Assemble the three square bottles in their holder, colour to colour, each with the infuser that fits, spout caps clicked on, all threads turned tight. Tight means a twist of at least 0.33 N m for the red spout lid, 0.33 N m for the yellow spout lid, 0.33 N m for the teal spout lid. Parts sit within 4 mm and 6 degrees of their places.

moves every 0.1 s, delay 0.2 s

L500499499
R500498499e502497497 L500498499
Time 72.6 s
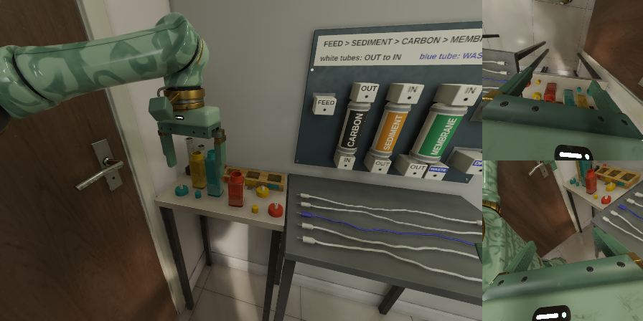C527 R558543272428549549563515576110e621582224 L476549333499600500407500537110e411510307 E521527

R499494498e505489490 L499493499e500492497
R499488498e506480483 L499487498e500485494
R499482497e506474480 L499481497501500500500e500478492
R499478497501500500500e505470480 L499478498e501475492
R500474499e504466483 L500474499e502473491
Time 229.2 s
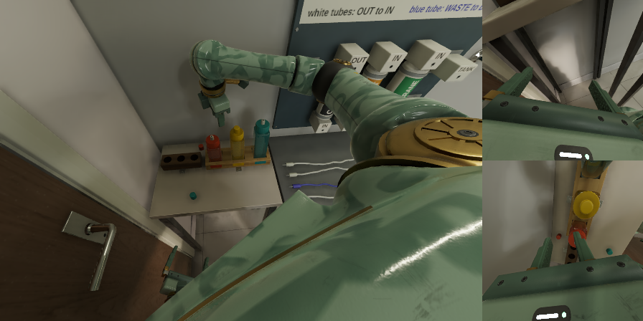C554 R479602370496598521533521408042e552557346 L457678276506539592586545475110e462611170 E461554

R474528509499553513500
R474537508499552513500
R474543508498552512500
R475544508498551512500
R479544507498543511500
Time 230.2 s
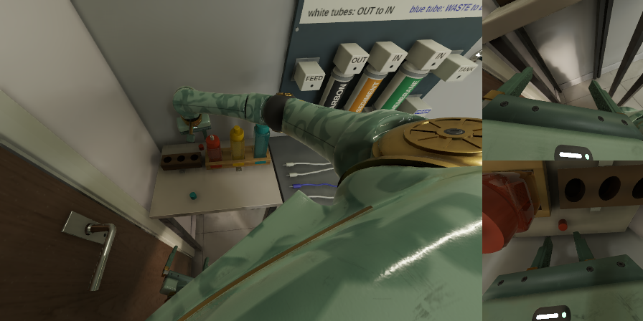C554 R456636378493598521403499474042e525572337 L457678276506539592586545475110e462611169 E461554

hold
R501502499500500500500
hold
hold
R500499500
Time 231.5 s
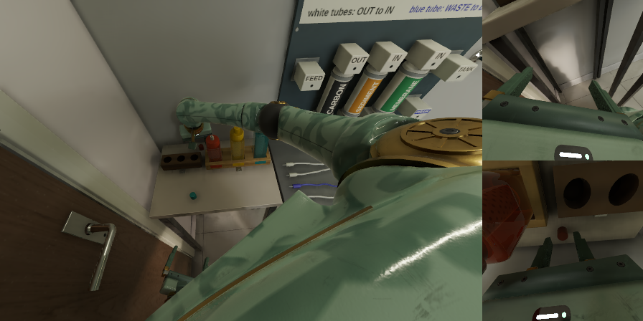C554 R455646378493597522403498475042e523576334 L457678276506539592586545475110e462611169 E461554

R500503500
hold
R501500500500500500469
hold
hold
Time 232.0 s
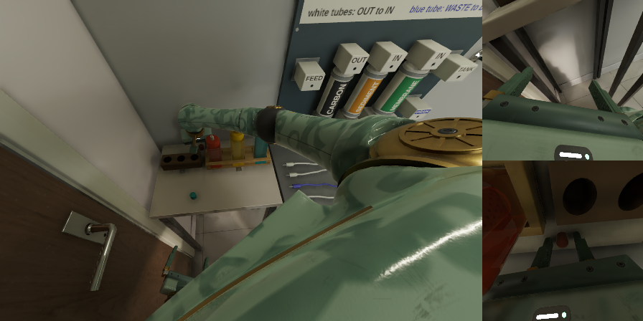C554 R455650379493597523403498475042e521577333 L457677276506539592586545475110e462611169 E461554

R500499500
hold
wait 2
R500486499
R500471499
R501456499500499500500
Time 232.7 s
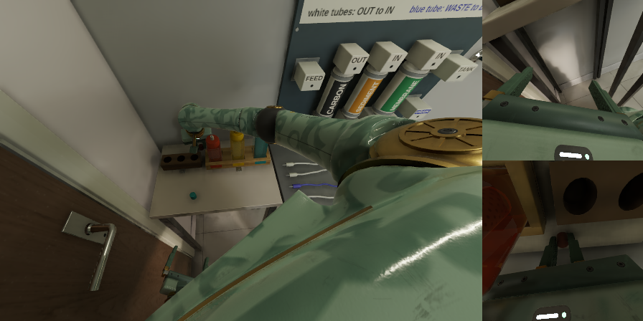C554 R455650379493597523403498475021e521577333 L457678276506539592586545475110e462611169 E461554

R503447497500497500500e518480516
R509443491500492500500e526478518
R517445485499487500500
R522449480499483499500
R524452477499480499500
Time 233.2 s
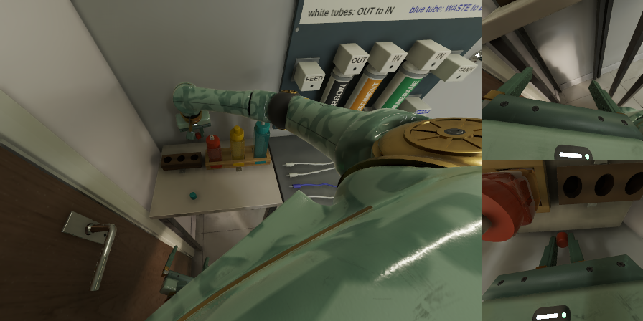C554 R456628377491597523405498470021e531570340 L457678276506539592586545475110e462612170 E461554

R526462474499478499500
R527476474499477499500
R522493478499482499500
R515506485499487499500
R507510492
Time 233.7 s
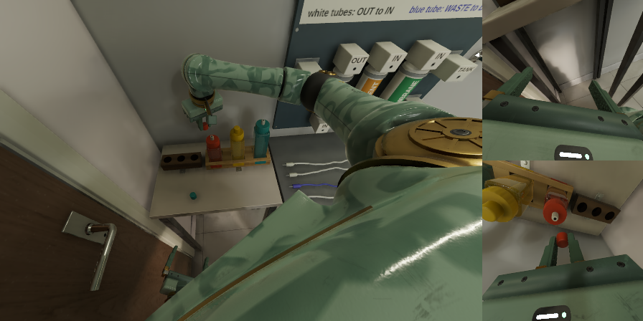C554 R469606365484597519421499439021e550562345 L457678276506539592586545475110e462612170 E461554

R503508497
R500504499
hold
R500500500
hold
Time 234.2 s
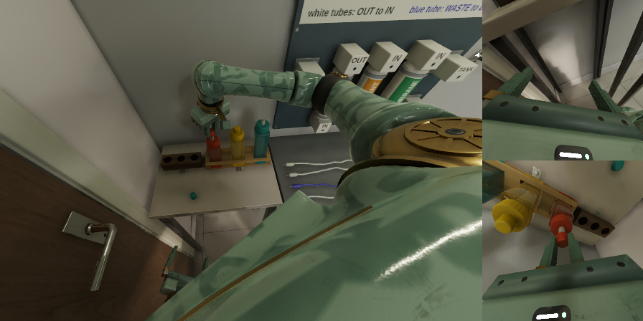C554 R473610361482597517428499430021e555563344 L457678276506539592586545475110e462612170 E461554

hold
R500501500
R500503500
R500505500
R500505500
R500505500
R500505500
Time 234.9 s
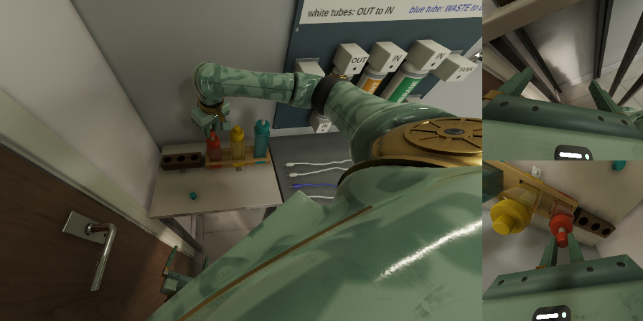C554 R473611361482597517428499430021e555564344 L457678276506539592586545475110e462611170 E461554

R500505500
R500505499
R500505499
R500506500
R500506500
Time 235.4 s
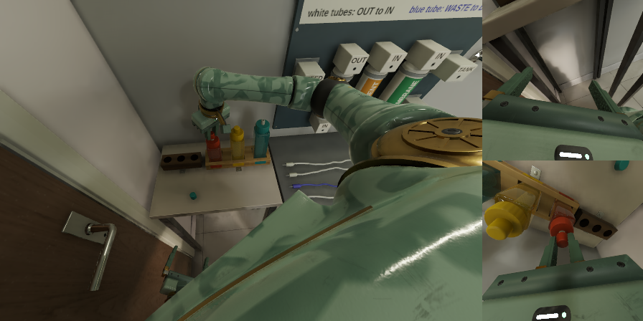C554 R473614361482597517428499430021e555565343 L457678276506539592586545475110e462612170 E461554

R501505500
R501505500500499501500
R501507500
R500509500500500500500
R500511500
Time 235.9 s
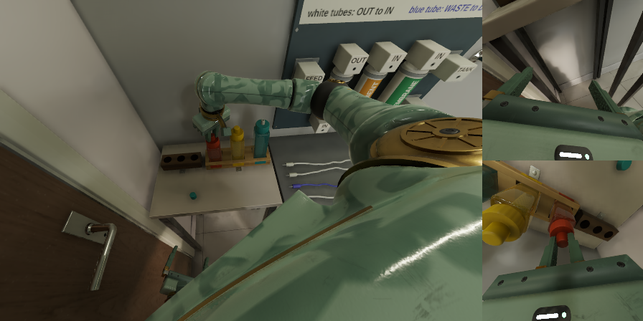C554 R473616362482597517428499430021e555567343 L457678276506539592586545475110e462612170 E461554

R500513500
R500515500
R500518500
R501520500
R501521500
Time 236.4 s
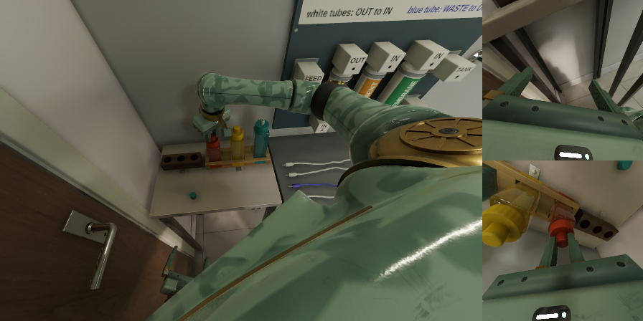C554 R472616362481597518429499430021e555567343 L457678277506539592586546475110e462612171 E461554

R500501501499500499500
hold
hold
R500502499
hold
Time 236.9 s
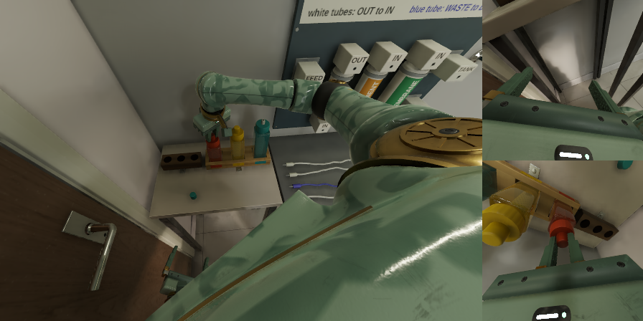C554 R473616362481597518428499430021e556566342 L457678276506539592586545475110e462611169 E461554

hold
R501500499498500498500
R501498498
R501498498
hold
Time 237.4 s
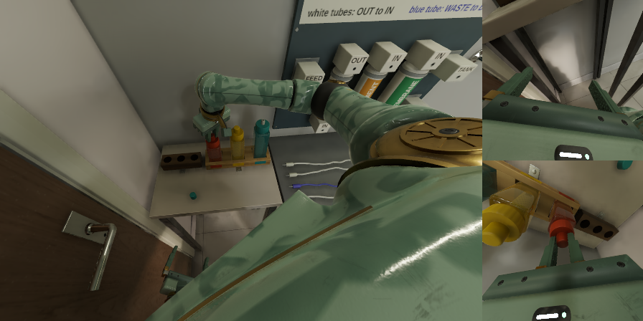C554 R472616362482597517428499430021e555567343 L457678276506539592586545475110e462611170 E461554

hold
R501499499499500499500
hold
hold
hold
R501500499499500499514
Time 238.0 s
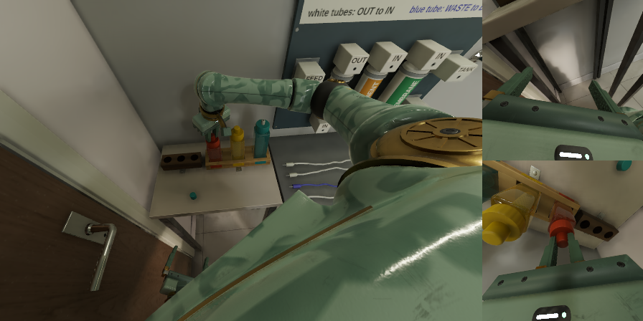C554 R473616361482597517428499430021e555566343 L457678276506539592586545475110e462611169 E461554

hold
hold
hold
R500498500
R500486500
R499475498501497499507
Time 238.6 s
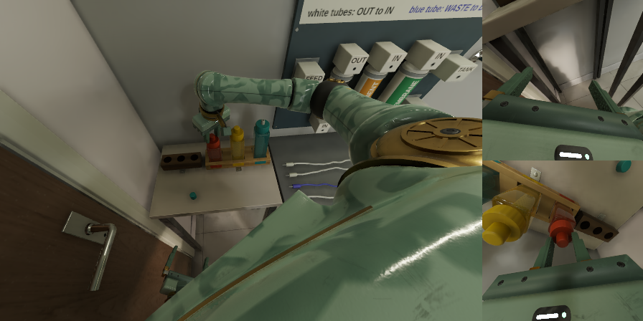C554 R473616361483597516428499430035e555566343 L457678276506539592586545475110e462611170 E461554

R495475490504482497500
R492485480508466493500
R489496474511455491500
R488505472512452489500
R488513472511451488500
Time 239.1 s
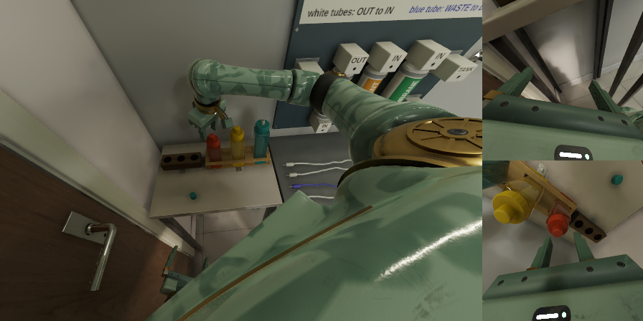C554 R471607357484597518447507415042e552562344 L457678276506539592586545475110e462612170 E461554

R489520471511450487500
R489525472511450486500
R489528472511451486500
R488529471511451485500
R489530471511451484500
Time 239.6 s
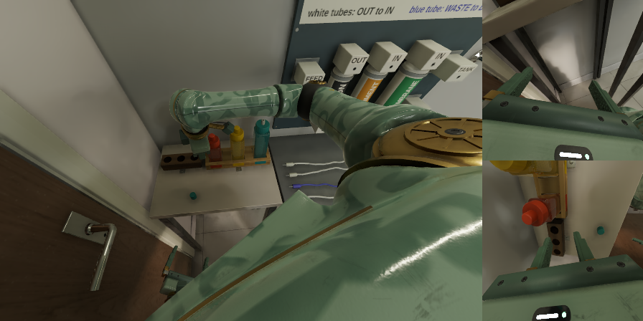C554 R465615343486595526535530411042e544568343 L457678276506539592586545475110e462612170 E461554

R489529472510452483500
R489529472510453483500
R489526474509457484500
R491523478508462486500
R494520483506471489500
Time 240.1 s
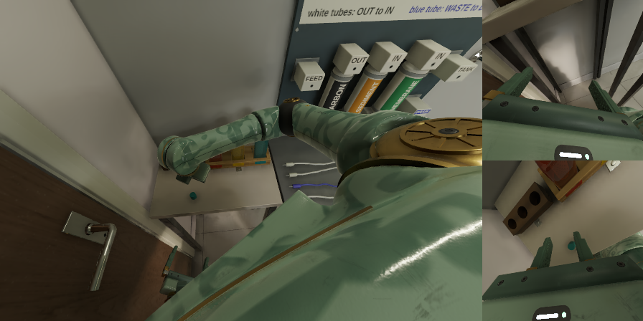C554 R459630328488593534595521477042e532576337 L457678276506539592586545475110e462611170 E461554

R496518488504480492500
R498513493502489495500
R499509497501495498500
hold
hold
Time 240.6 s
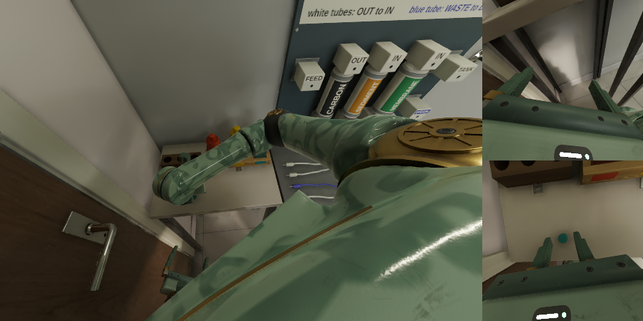C554 R455641320489592539597502524042e525580333 L457678276506539592586545475110e462612170 E461554

hold
hold
hold
R499509501
R498518501
R499520500
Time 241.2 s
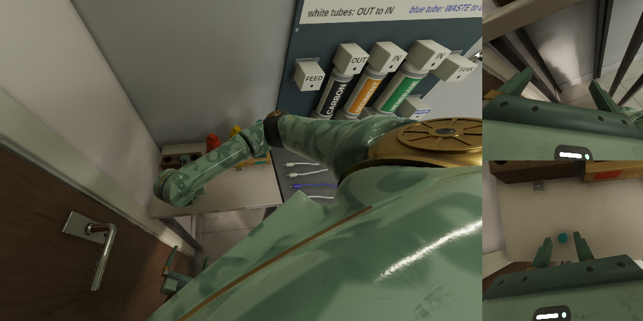C554 R455642320488591539597501526042e525581332 L457678276506539592586545475110e462612170 E461554

R500516500
R500510501
hold
R500500500
R500499499500500501469
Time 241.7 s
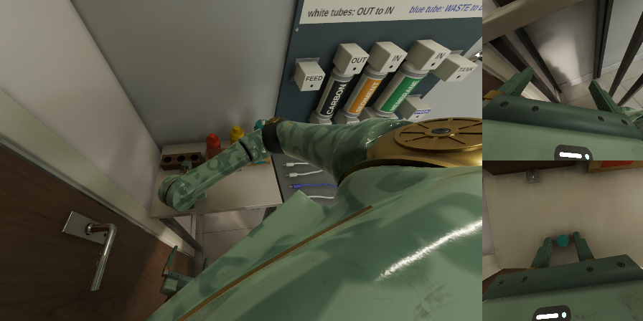C554 R454650321489591539597501525042e525584330 L457678276506539592586545475110e462612170 E461554

hold
hold
hold
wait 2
R502486501500501499500
R505472504
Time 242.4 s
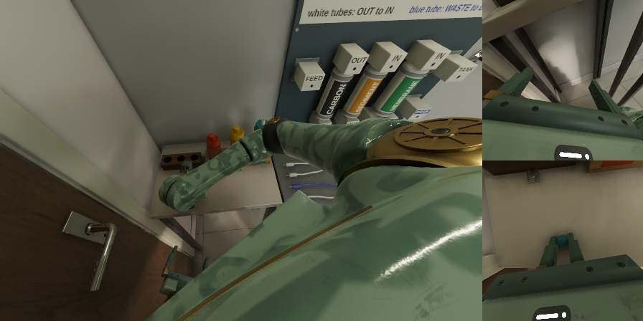C554 R454650320488591539597502525021e525584330 L457678276506539592586545475110e462612170 E461554

R518462513500504500500
R531460523500508500500
R540461529500510500500
R542462530500510499500
R542462530500510499500
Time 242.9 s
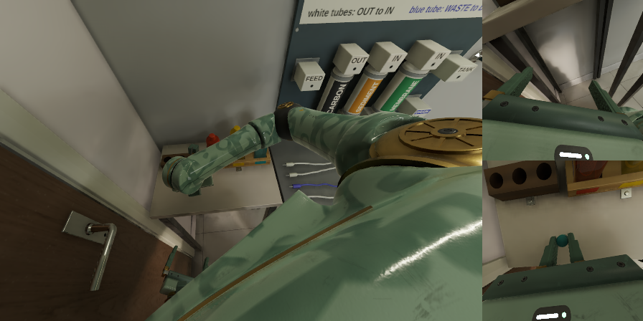C554 R463634327490591539598503518021e532577336 L457678276506539592586545475110e462612170 E461554

R542462531500511499500
R542463531500511500500
R542463531500511500500
R543462531500511499500
R543462531500510499500
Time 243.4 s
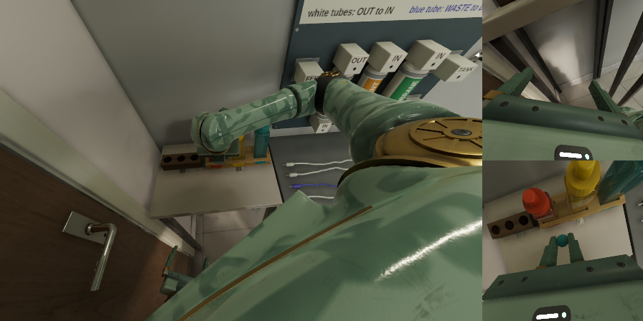C554 R485615342497592540600503500021e553563344 L457678276506539592586545475110e462612170 E461554

R543464532500510499500
R544467531500511499500
R541471529500510500500
R535476526500509500500
R526489520500507500500
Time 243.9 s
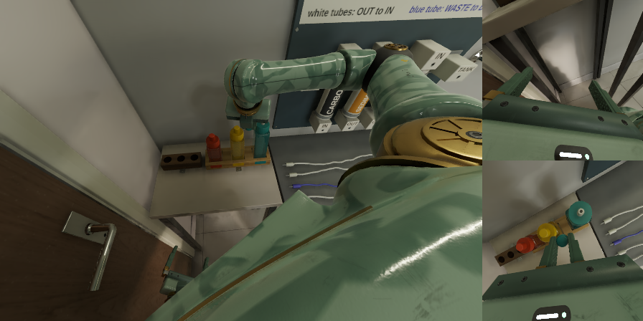C554 R508597358505592540598503482021e576548342 L457678276506539592586545475110e462612170 E461554

R518502513501505499500
R510508507
R504507503
R500505500
hold
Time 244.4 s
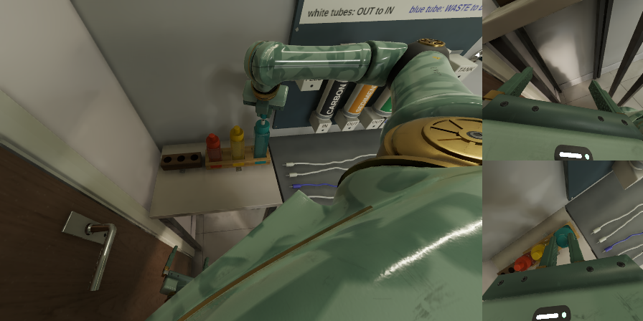C554 R518595366509591540596502473021e586545338 L457678276506539592586545475110e462612170 E461554

hold
R500499499
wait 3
R500501500
R501503501499500501500
R501505501
R501505500
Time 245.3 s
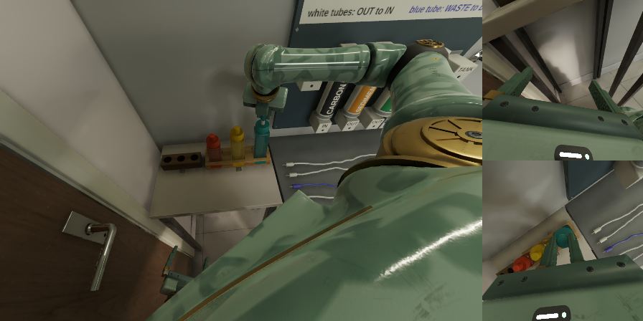C554 R518596366509591540596502473021e586545338 L457678276506539592586545475110e462611170 E461554

R500505500
R500505500
R500506500
R500506499
R500505499
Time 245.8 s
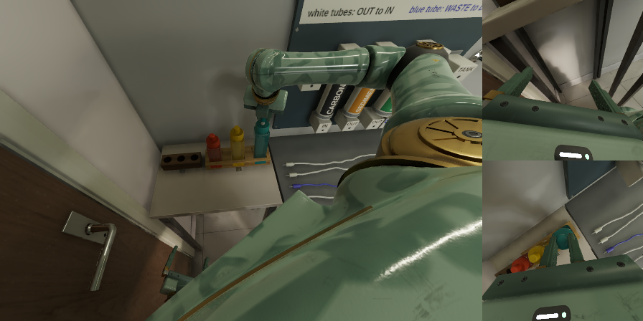C554 R518598366508592539596503474021e587546337 L457678276506539592586545475110e462612170 E461554

R500505499
R500505500
R500505500
R500505500
R500507500
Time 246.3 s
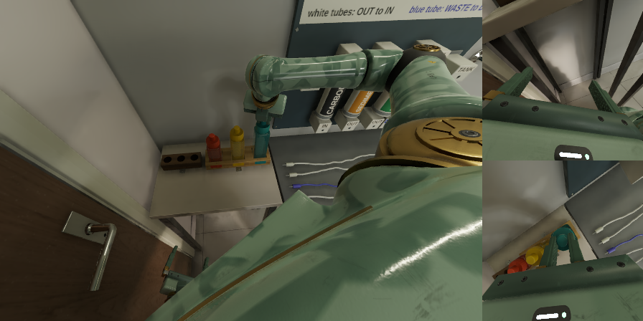C554 R518601366508592539596503474021e586547337 L457678276506539592586545475110e462612170 E461554

R500509500
R501510500
R501513500
R501515500
R501517500
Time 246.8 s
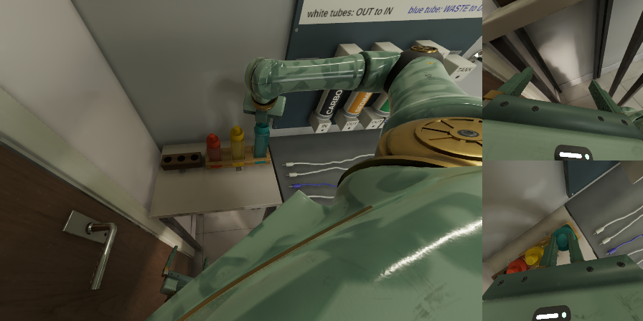C554 R518602367508591540596503474021e586547338 L457678277506539592586545475110e462612170 E461554

R501520500
R500501503500500500500
R501501501498500500500
hold
hold
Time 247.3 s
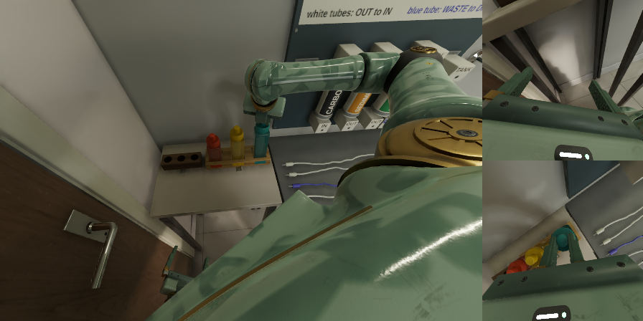C554 R518602367508591542596503474021e586548338 L457678277506539592586545475110e462612171 E461554

hold
hold
R501500499498500500500
R501499498497500500500
hold
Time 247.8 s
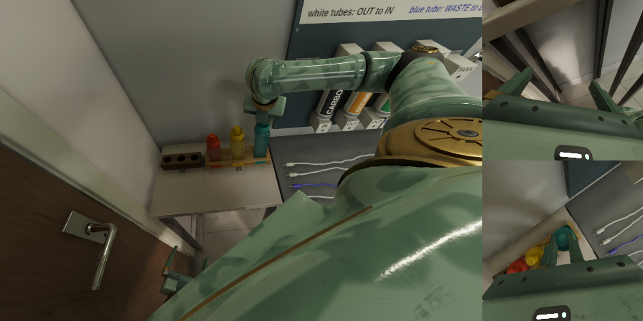C554 R518602367508591541596504474021e586547337 L457678276506539592586545475110e462611170 E461554

hold
R500499499
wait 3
R500500499499500500514
hold
hold
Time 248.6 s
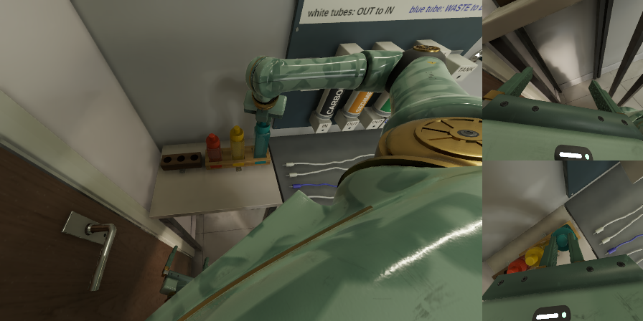C554 R518602366508592539596503473021e587547337 L457678276506539592586545475110e462611169 E461554

hold
R500498499
R500488499
R501477498
R504468489
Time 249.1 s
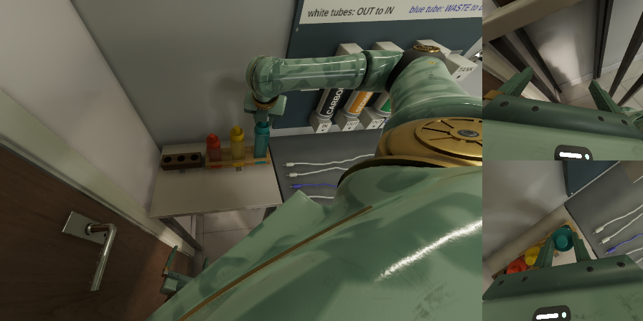C554 R518602366508592538596503473035e586547337 L457678276506539592586545475110e462611170 E461554

R507467479
R509481473
R508496473
R506496482
R502488492
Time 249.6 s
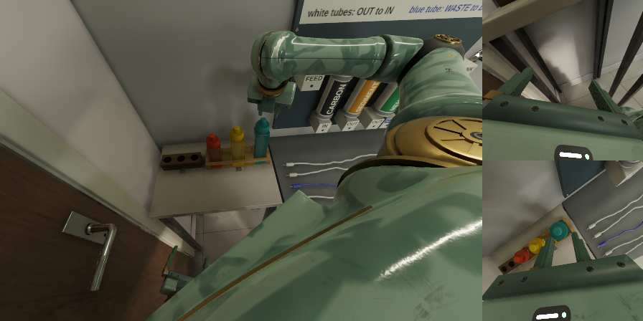C554 R521589359507592538596503474035e589542336 L457678276506539592586545475110e462612170 E461554

R500486499
R500491500
R500496500
hold
R500499500
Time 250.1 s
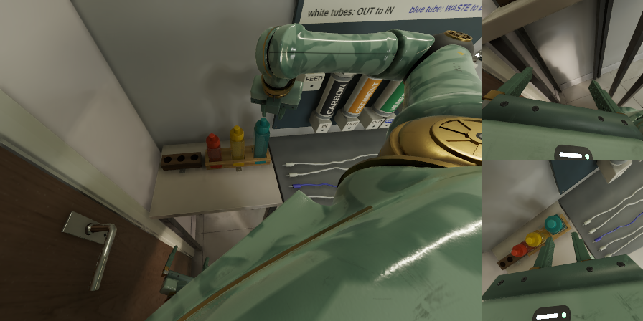C554 R522585354508592538596503473035e591541335 L457678276506539592586545475110e462612170 E461554

hold
hold
R500500500
hold
hold
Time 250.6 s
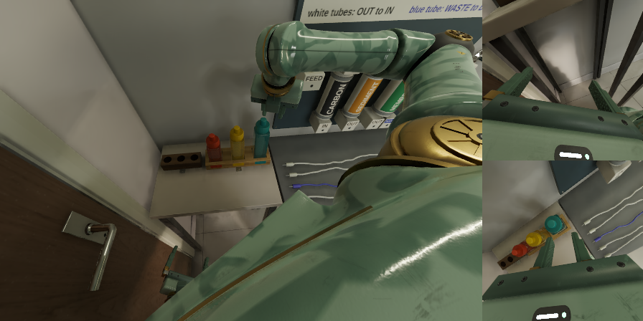C554 R522584354508592538596503473035e590541335 L457678276506539592586545475110e462612170 E461554

hold
hold
hold
hold
hold
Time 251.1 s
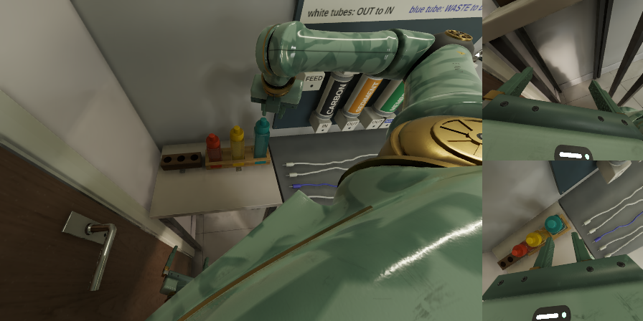C554 R522585354508592538596503473035e590541335 L457678276506539592586545475110e462612170 E461554

done
